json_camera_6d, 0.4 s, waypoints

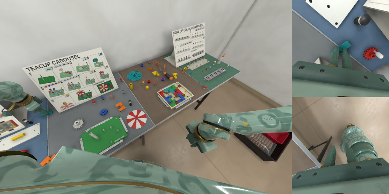R 218 214 470, 1 60 80, 33 75 -57, 28. L -650 99 624, 0 61 79, -87 -40 30, 11. Base. Camera 583, 0 -60 -80
{"right": {"position": [0.218, 0.214, 0.470], "rotation": [0.943, -0.272, 0.191, 0.333, 0.755, -0.566], "gripper": 0.028}, "left": {"position": [-0.650, 0.099, 0.624], "rotation": [-0.497, 0.687, -0.531, -0.868, -0.396, 0.301], "gripper": 0.011}, "base": [0.000, 0.000, 0.000]}

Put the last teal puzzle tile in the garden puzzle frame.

{"right": {"position": [0.219, 0.214, 0.470], "rotation": [0.942, -0.277, 0.190, 0.336, 0.755, -0.563], "gripper": 0.028}, "left": {"position": [-0.648, 0.086, 0.604], "rotation": [-0.490, 0.689, -0.533, -0.871, -0.392, 0.294], "gripper": 0.000}, "base": [0.000, 0.000, 0.000]}
